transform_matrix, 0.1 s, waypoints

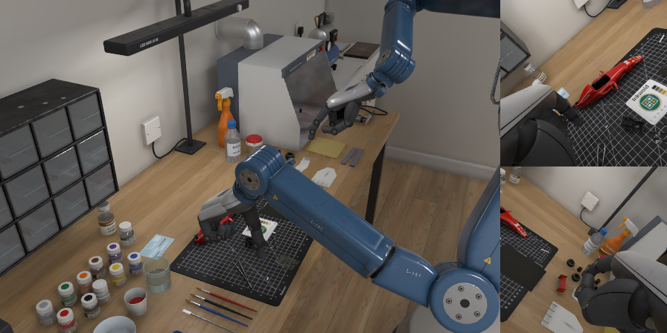R 566 -19 929, -1 0 -100, 100 0 -1, 0, tips 46 111 134, 41 156 173, 8 57 91, -14 53 84, -31 53 77. L 669 464 838, -13 0 -99, -98 15 13, 79, tips 22 4 177, 22 -132 178, 9 -62 105, -14 -57 94, -30 -55 85. Camera 238 1201 1568, 40 -76 -51, -89 -46 -1
right matrix: 0.003 1.000 -0.009 0.566 1.000 -0.003 0.004 -0.019 0.003 -0.009 -1.000 0.929; gripper: 0.000; thumb: 0.046 0.111 0.134; index: 0.041 0.156 0.173; middle: 0.008 0.057 0.091; ring: -0.014 0.053 0.084; little: -0.031 0.053 0.077
left matrix: -0.153 -0.979 -0.134 0.669 -0.988 0.154 -0.004 0.464 0.024 0.132 -0.991 0.838; gripper: 0.079; thumb: 0.022 0.004 0.177; index: 0.022 -0.132 0.178; middle: 0.009 -0.062 0.105; ring: -0.014 -0.057 0.094; little: -0.030 -0.055 0.085

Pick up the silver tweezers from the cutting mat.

right matrix: -0.011 1.000 -0.011 0.566 1.000 0.011 0.000 -0.019 0.000 -0.011 -1.000 0.929; thumb: 0.047 0.110 0.134; index: 0.042 0.156 0.172; middle: 0.007 0.057 0.091
left matrix: -0.086 -0.989 -0.120 0.667 -0.996 0.090 -0.026 0.465 0.037 0.118 -0.992 0.837; gripper: 0.072; thumb: 0.022 -0.003 0.177; index: 0.022 -0.126 0.178; little: -0.029 -0.055 0.085
